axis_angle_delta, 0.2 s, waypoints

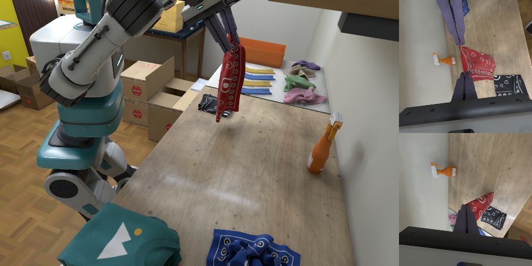R 499 -57 1215, 61 1 -80, -75 35 -56, 3. L 547 42 1212, 36 -50 -79, -74 35 -57, 2. Base. Camera 314 -877 1466, 12 80 -58, 99 -9 9

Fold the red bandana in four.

right position: 0.3 1.6 -0.3; rotation: -0.59 0.61 -0.53 1.9; gripper: 0.1
left position: -0.1 2.7 0.1; rotation: -0.26 0.36 -0.90 0.8; gripper: 0.0
base: 0.0 0.0 -3.2
